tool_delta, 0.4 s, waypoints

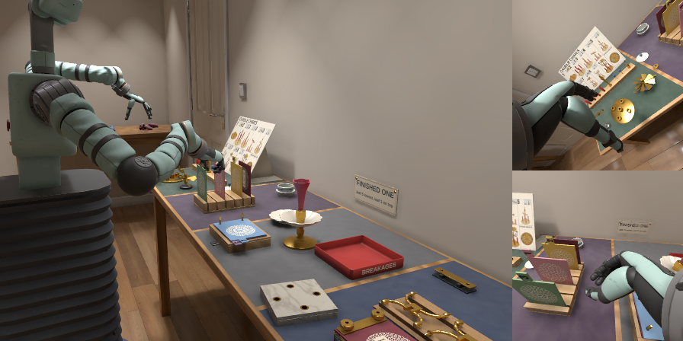R -149 307 1340, -17 75 64, 98 8 16, 13, tips 13 26 104, 18 52 105, 3 52 105. L -509 184 1795, 0 100 0, -88 0 -47, 81, tips 13 10 103, 18 -89 104, 3 -90 105. Base. Camera 1289, 0 23 97, 100 0 0

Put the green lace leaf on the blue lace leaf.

R565485542497488470499t500500500m500500500 L499500500500500500500 B500500500
